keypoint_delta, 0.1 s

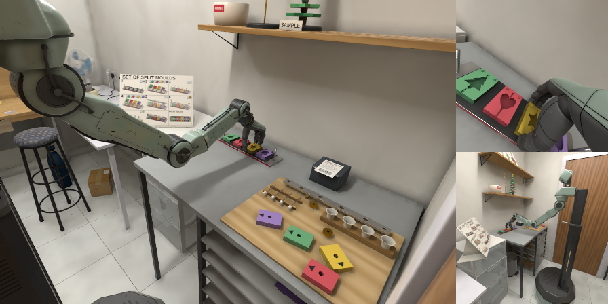R 139 560 1103, 1 100 3, 72 -3 69, 71, tips 20 10 149, 31 99 150, 8 99 150, -14 51 67. Base. Camera 594, 2 48 88, 100 -3 0

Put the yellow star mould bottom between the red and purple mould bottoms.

R500502505511499504490502484t500520498i499491499m500490499r500499501 B500500500
